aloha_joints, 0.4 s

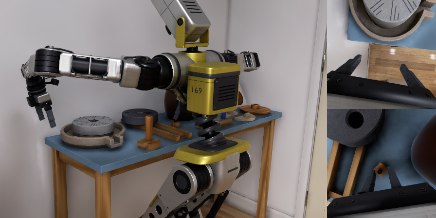R joints 84 78 -104 125 -109 57 20, 380 -283 53, 26 16 -95, 52 -85 0, 34. L joints 108 63 -120 83 -66 74 -83, 469 365 122, -2 -24 -97, -99 10 -1, 110. Torso joints 335. Base. Camera -882 1024 527, 70 -67 -23, -69 -72 2
[1.882, 1.094, -2.096, 1.447, -1.147, 1.298, -1.442, 1.00, 1.465, 1.368, -1.824, 2.179, -1.905, 0.994, 0.344, 0.31, 0.335, 0.000, 0.000, 0.000]

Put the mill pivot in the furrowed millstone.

[1.882, 1.094, -2.096, 1.447, -1.147, 1.298, -1.442, 1.00, 1.446, 1.361, -1.832, 2.169, -1.926, 0.973, 0.351, 0.31, 0.335, 0.000, 0.000, 0.000]
